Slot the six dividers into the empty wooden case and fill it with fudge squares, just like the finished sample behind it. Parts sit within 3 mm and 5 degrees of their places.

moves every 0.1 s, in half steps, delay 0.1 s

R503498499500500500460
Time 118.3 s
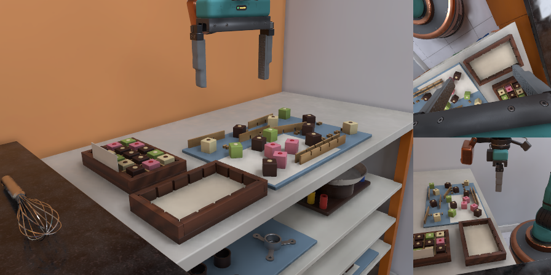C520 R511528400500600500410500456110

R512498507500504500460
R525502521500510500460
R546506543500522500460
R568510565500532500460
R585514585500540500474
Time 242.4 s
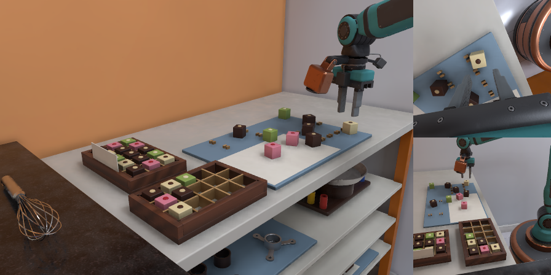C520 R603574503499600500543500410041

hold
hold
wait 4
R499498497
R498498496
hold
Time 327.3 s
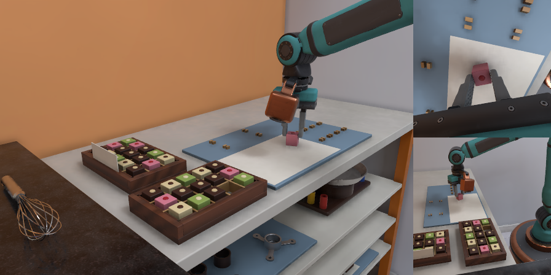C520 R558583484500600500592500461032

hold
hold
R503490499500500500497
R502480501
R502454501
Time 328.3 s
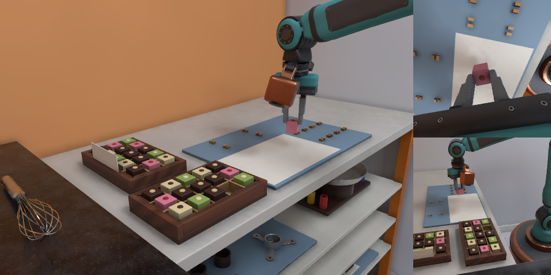C520 R557572482500600500592500460029

R431478385500520500500
R426490378499520502500
R423494374499520502500
R421496373499520502500
R421498373499520502500
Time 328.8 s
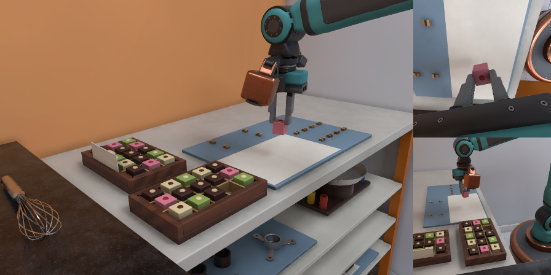C520 R543567461500600500586500449029

R421500373499520502500
R423498374499520502500
R424498372499520502500
R423498374499520502500
R423500374499520502500
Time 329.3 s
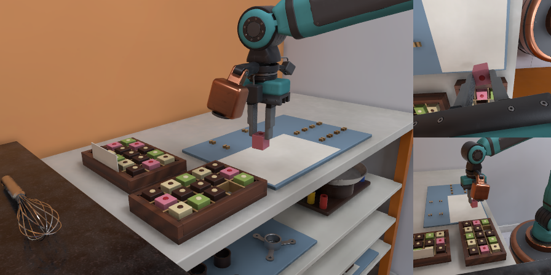C520 R527567437500600501578500438029

R424506377499520502500
R429514384499518502500
R443524407499514502500
R461532433
R478526462
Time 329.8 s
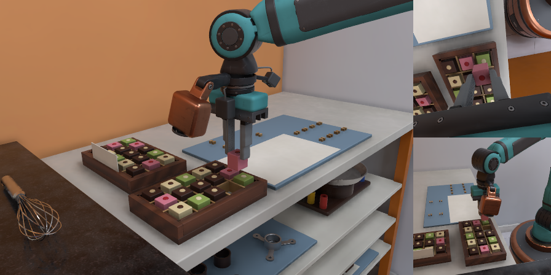C520 R513569415500600501569501428029

R492516482
hold
hold
hold
hold
hold
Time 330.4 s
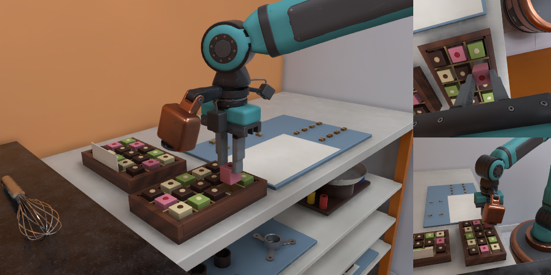C520 R510573410500600500568500427029

hold
R502496501
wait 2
R503516499
R503536499500502500500
R503552499
R503554499
R503540499
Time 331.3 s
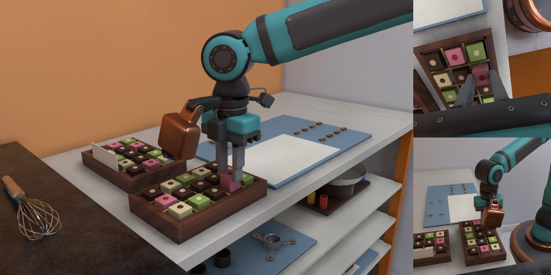C520 R510578410500600500568500426029

hold
hold
hold
hold
R503498499500500500505
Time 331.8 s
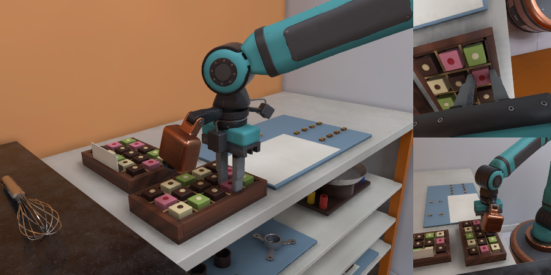C520 R510583410500600500568500426029

hold
R503494499
R503480499
R503462499
R503446499
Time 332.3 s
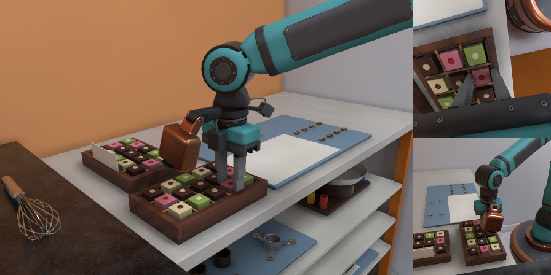C520 R510581410500600500568500426034

R503438499
R503450499
hold
R503486499
hold
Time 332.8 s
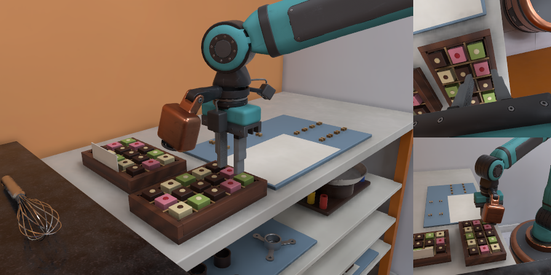C520 R510573410500600500568500426034

hold
hold
R503480499500500500540
R505460499500500500540
R515430495500500500540
R529408489500500500540
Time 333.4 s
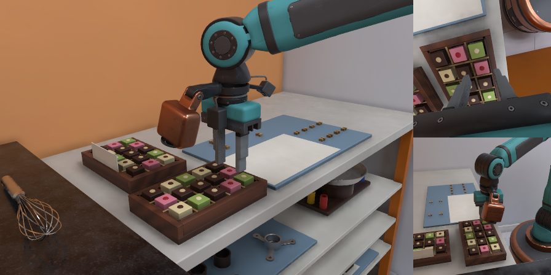C520 R510571410500600500568500426055

R550396483500500500536
R571396477
R592410470
R605424467
R611438465
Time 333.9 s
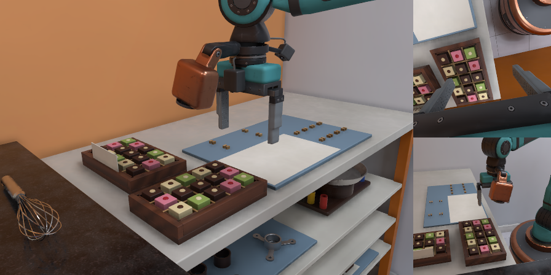C520 R519553407500600500568500426110

R608446466
R592458470
R570468476
R543482486
R521490492
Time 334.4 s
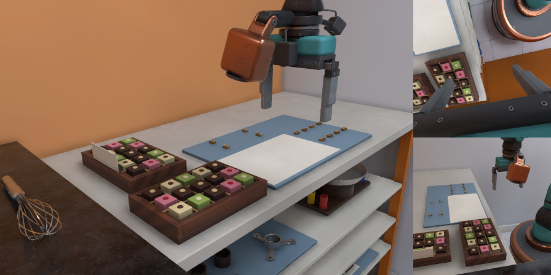C520 R538543401500600500568500426110

hold
hold
hold
hold
hold
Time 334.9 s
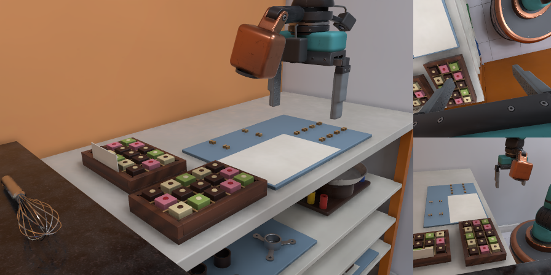C520 R541542400500600500568500426110

hold
R503498499
hold
hold
hold
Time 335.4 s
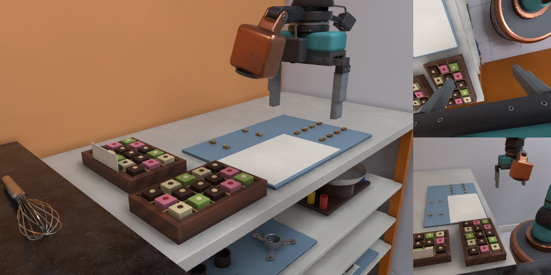C520 R541542400500600500568500426110

done
